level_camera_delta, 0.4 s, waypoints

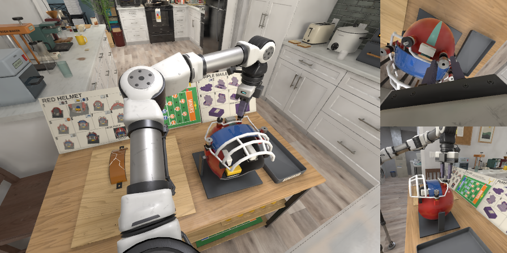R 205 380 501, 0 100 0, 57 0 82, 32. Base. Head -25 43. Camera 704, 0 68 73, 100 0 0

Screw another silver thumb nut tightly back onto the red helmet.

R500500500500413500468 B500500500 E499500
